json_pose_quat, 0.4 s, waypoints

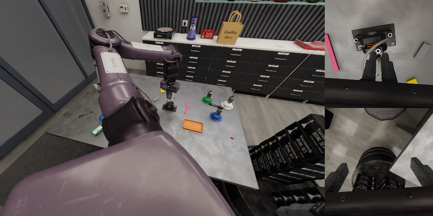R 295 -86 316, 0 0 -100, 0 100 0, 110. L 329 561 97, 0 0 -100, -64 77 0, 8. Base. Head 68 49. Camera 83 75 604, 25 61 -75, 93 -38 0
{"right": {"position": [0.295, -0.086, 0.316], "rotation": [0.001, 0.000, -1.000, 0.001], "gripper": 0.110}, "left": {"position": [0.329, 0.561, 0.097], "rotation": [0.000, -0.340, 0.941, -0.001], "gripper": 0.008}, "base": [0.000, 0.000, 0.000], "head": [1.185, 0.850]}

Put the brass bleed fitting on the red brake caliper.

{"right": {"position": [0.295, -0.087, 0.316], "rotation": [0.000, 0.000, -1.000, 0.000]}, "left": {"position": [0.280, 0.595, 0.124], "rotation": [0.001, -0.453, 0.891, -0.001], "gripper": 0.000}}
